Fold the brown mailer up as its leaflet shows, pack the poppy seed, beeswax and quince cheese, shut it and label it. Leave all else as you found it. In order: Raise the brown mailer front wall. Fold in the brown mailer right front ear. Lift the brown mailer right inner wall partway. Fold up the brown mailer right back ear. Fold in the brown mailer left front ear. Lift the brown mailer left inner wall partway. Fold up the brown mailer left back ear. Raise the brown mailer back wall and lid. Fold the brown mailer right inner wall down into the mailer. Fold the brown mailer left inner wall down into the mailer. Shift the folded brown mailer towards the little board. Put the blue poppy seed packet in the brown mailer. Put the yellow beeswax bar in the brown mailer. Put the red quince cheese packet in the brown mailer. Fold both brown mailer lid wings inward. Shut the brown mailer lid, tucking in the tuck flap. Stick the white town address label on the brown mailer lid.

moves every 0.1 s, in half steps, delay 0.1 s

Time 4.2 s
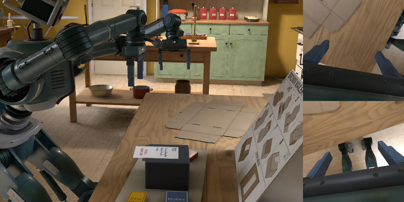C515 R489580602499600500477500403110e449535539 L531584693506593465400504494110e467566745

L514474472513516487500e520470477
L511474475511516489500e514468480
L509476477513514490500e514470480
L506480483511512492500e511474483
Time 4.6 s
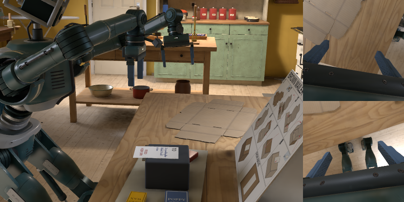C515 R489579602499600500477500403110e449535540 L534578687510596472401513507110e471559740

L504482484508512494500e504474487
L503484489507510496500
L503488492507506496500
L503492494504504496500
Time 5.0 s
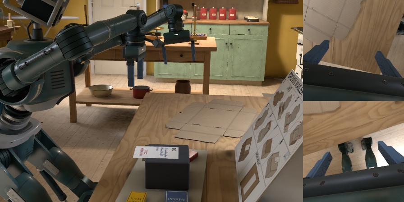C515 R489579601499600500477500403110e449535539 L534574683513597479403516516110e473553736

hold
L500498500
hold
hold
R537520506506530503488 L527528479501500501485
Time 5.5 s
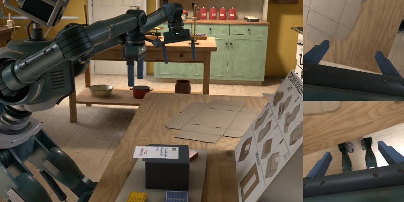C515 R489579602499600500477500403110e449535539 L535574683514597479403517517110e474553736

R576538511511560503476 L554554458501502501470e533504459
R593548512513572504500 L567568448
R589546513513572501476 L564562451500500497466
R589544513513570499500 L564562451
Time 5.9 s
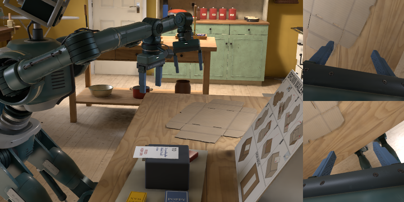C515 R504587604498600508439505421084e453539544 L545585674512597480403516518085e479554729

R592546513514570497482 L565564449500500500469
R592546513514570497500 L568564449
R592544510513572493485 L561558453
R593544512511572492500 L538538470
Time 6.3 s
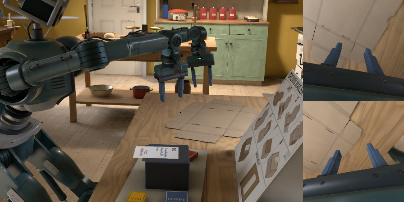C515 R524597607506599516408511463057e460546552 L559598664512597480403516518050e488559714

R586540510511566492500
R554524506506540494500
L500498500
hold
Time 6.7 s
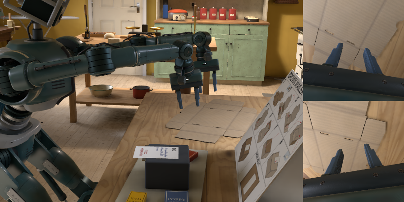C515 R538604608516597517401516500050e464552561 L563602661513597480403516518049e490561707

R501500499501500499500
R503506500 L500506500
R503532503 L500532503
R503558503 L499560504e496518516
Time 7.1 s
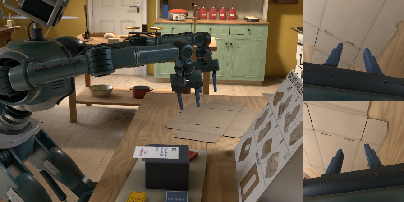C515 R538605608517597518401517501050e464552561 L563603661513597480403517518049e490561707

R503566503 L500568503e500526511
R501560501 L500562503e500530508
R500548500 L499548501e501522504
R499536499 L496536501e500516506
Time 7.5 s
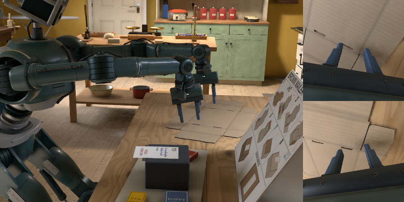C515 R539619609517597518401517500050e465559560 L562618662513597480403516518049e490567710

R489516494 L482516496e496508518
R476514487 L460514491e489504534
R463514480 L442516487e482500547
R456514476499500501500e482484450 L431516484
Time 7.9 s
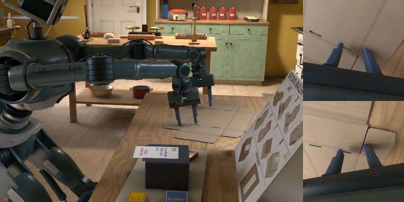C515 R535620607517597518402518500049e464558557 L558618661514597480403518518048e489568714

R451514473 L422516481
R449516472 L418516480
R451516473 L419516479
R455516474 L425516481
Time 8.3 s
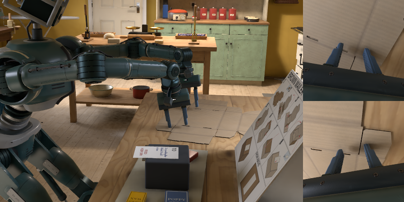C515 R524620601518597518402518501049e458554543 L540618657514597480403518518048e483567725

R460516477 L435516483
R466516480 L446516486
R479516487 L466516491
hold
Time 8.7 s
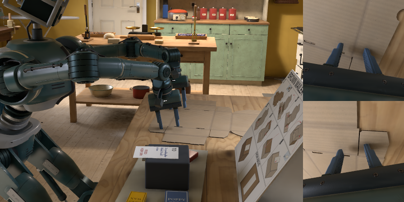C515 R519620598518597519402518501049e455552538 L531618655514597480403518518048e482567728

hold
hold
R496486496 L496486496
R496456496 L496456496
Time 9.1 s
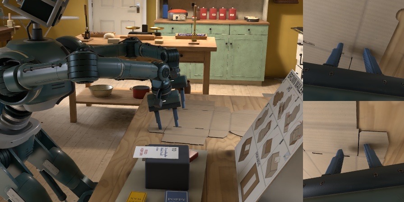C515 R518620598517597518401517501049e455552537 L530618655513597480403517518049e481567729

R500432500 L500432497
R499432501 L500434500
R500460500 L501460501
R500486500
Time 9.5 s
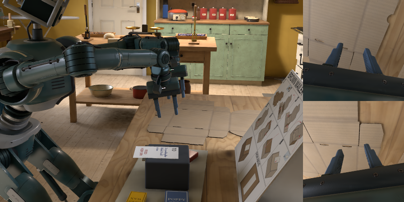C515 R518607598517597518401517501050e453547537 L529605655513597480403517518049e481563728

hold
hold
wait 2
L500500500 B505505501
B513512503
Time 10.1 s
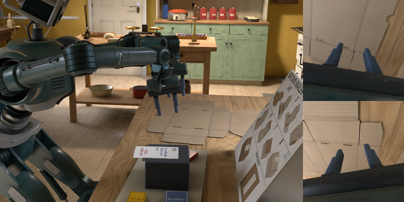C515 R518606598517597518401517500050e453547537 L529605655513597480403517518049e481562728

B522521505
B528527506
B531530506
B531529506
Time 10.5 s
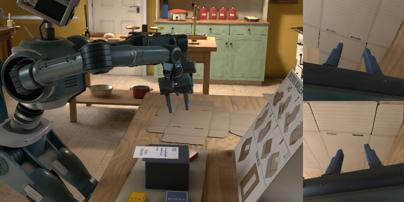C515 R532607608516597518401517499050e469547547 L543605666513597480403517516049e494562738

B528526506
B523521505
B514513503
R499498499
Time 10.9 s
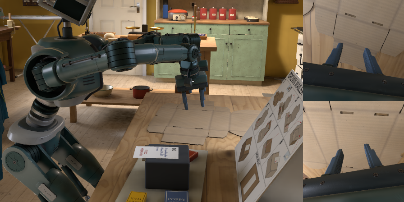C515 R544607617516597518401517497050e480547554 L554605674513597480403517515049e503562745

hold
hold
hold
hold
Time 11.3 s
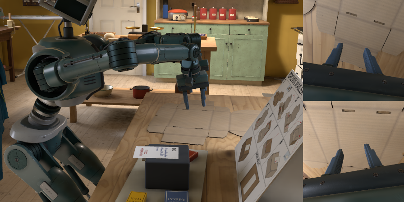C515 R544606617516597518401517497050e482547555 L554605674514597480403517515049e504562746

hold
R473504510494508503515 L506498458492502506515
R448506521490516507530 L511498415483506511530
R438508525489518508500 L512498398480506514500
R435508525489518508534 L512498398479506516534
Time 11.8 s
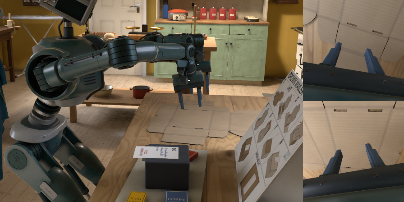C515 R539607619515598514401515502061e481544556 L555604666509596474402514516061e508563740

R435508525489518508500 L513496400477506514500e528508432
R438508525490518510532 L513496400479506513531
R438508525490518510500 L512496401480506514500
R441508523490516510500 L512498407480506514500
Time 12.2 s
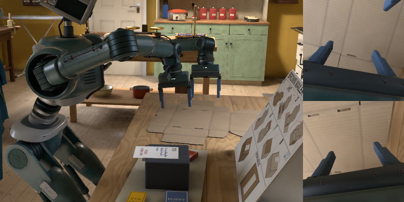C515 R523609626509600503402508517101e482538561 L558603641495591458402504520101e516567720

R462504515493510507500 L507496442489504508500
L503498480494500503500
hold
hold
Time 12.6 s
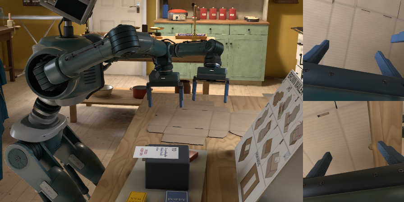C515 R517610628505600498403506523110e482537563 L560603631489587451402500522110e517568713

R499522496501506501500 L500528500501500499500
R499544493503512500500 L500556500
R500552492501514499500 L500566503e500526506
R501546493500512500500e503512503 L500560503e499522507
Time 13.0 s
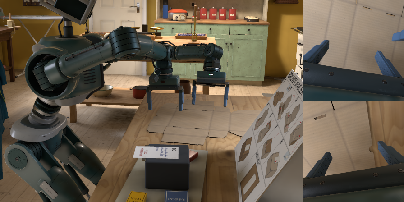C515 R516614627505600499404505527110e483539562 L560609631489587451402500522110e517571714

R501534496 L500548500
R504522499 L499540499
R511510497 L499524499
R520508494
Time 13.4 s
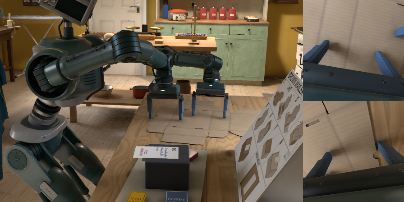C515 R517621626504600499405505532110e484541563 L560618631489586451402500522110e516575714

R523500494500502494500
R516492496501502490500
R516486496520504483500
R516482493540504477500
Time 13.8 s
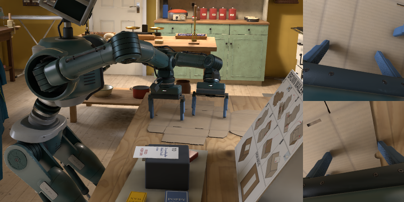C515 R518621626504600500405504532110e484542563 L560618631489586451402500521110e516575714

R520478494545500472500
R524472499537494469500
R530462499518492470500
R537454494500496472500
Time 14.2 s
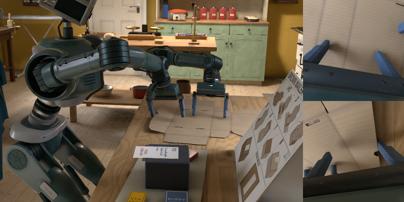C515 R520616626523593529406513532110e474545545 L560618631490586450402500521109e516575714

R534454492487500476500
R541454485482506479500
R548462472477506486500e501462527
R551476463475504494500e506470528
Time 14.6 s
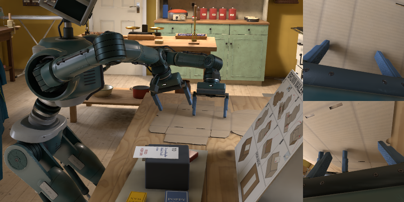C515 R529606623539590520410532530110e473537548 L560618631490586450402500521109e516575714

R554492458472502500500
R552506456473502504500
R550518462473500507500
R541526470475500506500
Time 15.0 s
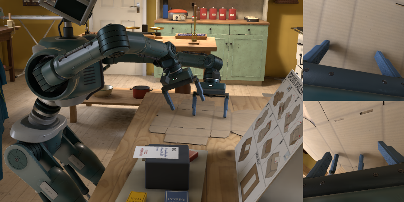C515 R540605614538592501410537524110e477536555 L560618631490586450402500521109e516575714

R525520483483500503500
R507506493494500500486
R475486497500500503500
R449468497503500506476
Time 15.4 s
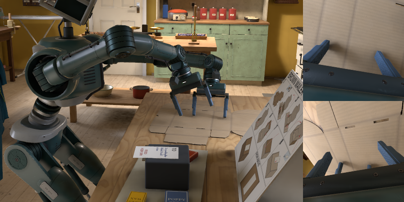C515 R543608611536593492409537520100e478536557 L560618631490586450402500521109e516575714

R442458493501500507500
R446460486503500508480
R448466479501500510500
R443474474501500510483e462482467
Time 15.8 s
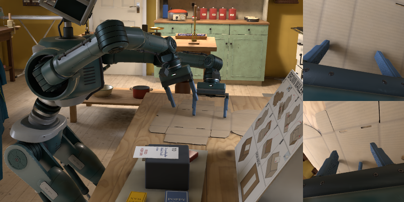C515 R532600609532594493408533521072e473532552 L560618631490586450402500521109e516575714

R427494474503500508500e456486462
R408512473501502507485
R401520474501502507500
R401524474501500507488
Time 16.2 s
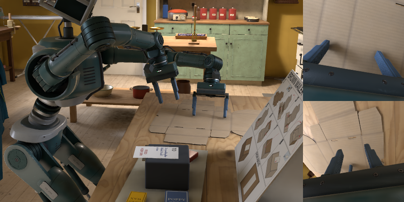C515 R516598604527596494406528521046e464529544 L560618631490586450402500521109e516575714

R411536476501500507500
R428550476500500506500e472516469
R470572482e501524487
R509586489500500503500e528532500
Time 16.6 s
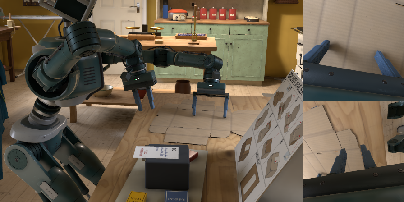C515 R497605598523597495405524522034e455532535 L560618631490586450402500521109e516575714

R516560496
R507520499
hold
hold
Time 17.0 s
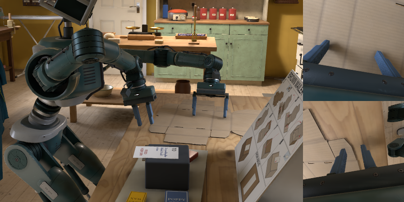C515 R498617597522597495405523522034e459537535 L560618631490586450402500521109e516575714

hold
hold
R504500499
hold
hold
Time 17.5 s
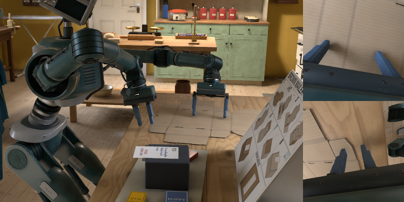C515 R498616597522597495405523522034e459537534 L560618631490586450402500521109e516575714

hold
R514494520501502504513 L496524499
R525486540501504507526 L496526499
R531486548503504508500
R531488545503504508531 L496528499
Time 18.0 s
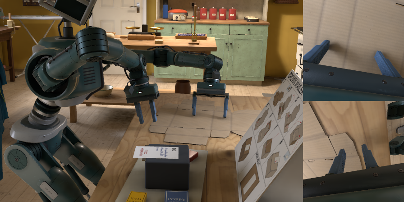C515 R502614602519598495405519524048e465535540 L560618631490586450402500521109e516575714

R531494545503504508500
R532502547503502508526
R532504547504502507500
R531506545503504506521e532502544
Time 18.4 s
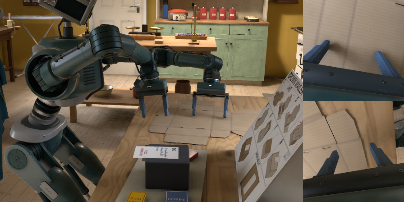C515 R507613611513599496404514526079e472536547 L560618631490586450402500521109e516575714

R531506545503504506500e531502548
R531508545503504508514
R531520540503504508500
R527534533503502506500
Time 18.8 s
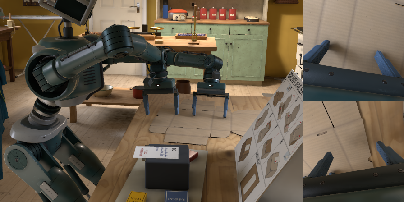C515 R514614621508600498405508529109e479537557 L560618631490586450402500521109e516575714

R517540517
R510534504
R517520497
R523510494
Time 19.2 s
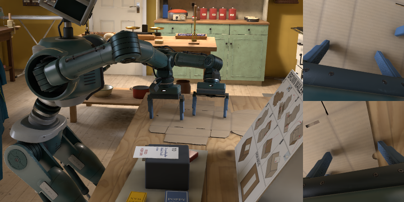C515 R517621625504600499405504530110e484542562 L560618631490586450402500521109e516575714

R525506494
R516502496500502494500
R517496494510504490500
R517492494521504484500
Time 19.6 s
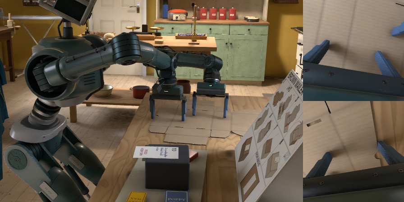C515 R519621625503600500405502530110e483543561 L560618631490586450402500521109e516575714

R518488493535504479500
R520484494541502476500
R524476496535498473500
R528470497526494469500
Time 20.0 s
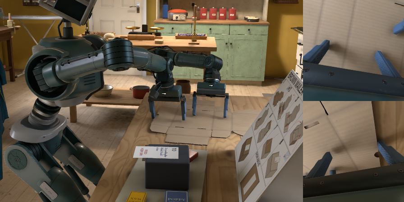C515 R520619625514596525405506531110e476547546 L560618631490586450402500520109e516575714

R531462497509496469500e475482477
R538456493496502470500e486462503
R547452490486508475500e494456517
R554456486483510477500
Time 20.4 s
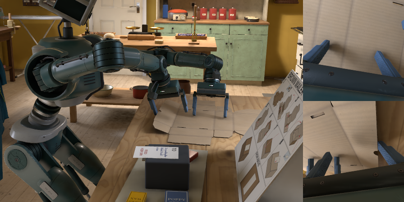C515 R522613624529591531406520527110e473544543 L560618631490586450402500521108e517575714

R545472489486510483500
R533494490
hold
hold
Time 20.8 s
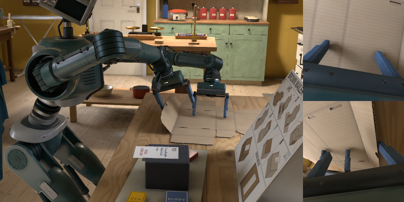C515 R528607623537590522409530528110e473539547 L560618631490586450402500521109e517575714

hold
R521494493499498496500
R537488486494494497500
R547486476486498497500
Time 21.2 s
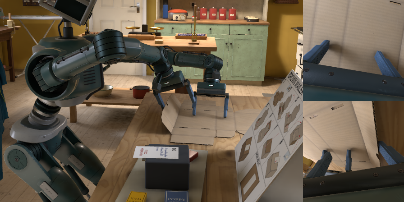C515 R530606623538590522409532528110e473539547 L560618631490586450402500521109e516575714

R551488466479502496500
R555496459475502497500
R558506453472500500500
R554518458472500503500
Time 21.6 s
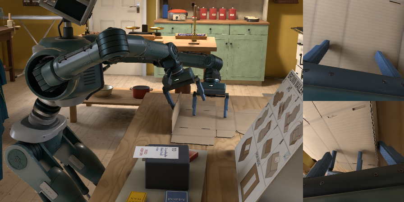C515 R539604617539592510409536523110e476538551 L560618631490586450402500521109e516575714

R547524468472500503500
R530520482482500501500
R510508490492500500486
R483490489497500500500
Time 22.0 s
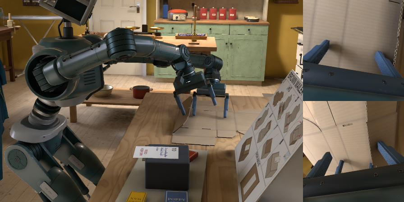C515 R548608611536593495408536516110e481539559 L560618631490586450402500521109e516575714

R456472487499500501474e472470477
R448460484501500504500e465466473
R451460482501500507478
R451464476501500510500
